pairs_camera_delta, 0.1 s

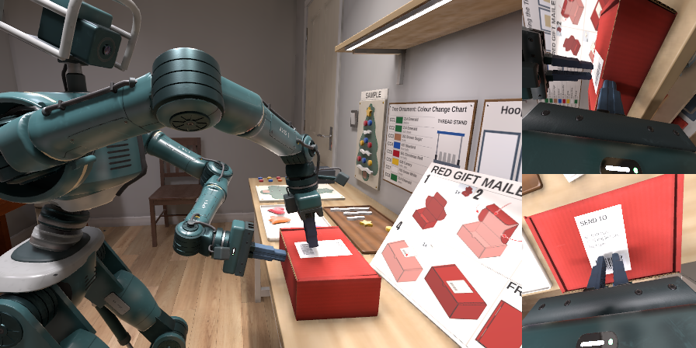R 115 148 667, 19 96 23, 6 22 -97, 14. L 43 184 668, 97 21 10, -22 96 18, 0. Base. Camera 398, -1 -98 -22

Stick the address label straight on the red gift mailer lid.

R: position x=+32 y=-3 z=+1 rotation rx=-0.1 ry=+0.0 rz=-0.1 grip=+14 | L: position x=+0 y=+0 z=+0 rotation rx=+0.0 ry=+0.0 rz=+0.1 | base forward=+0 left=+0 turn_left=+0.0
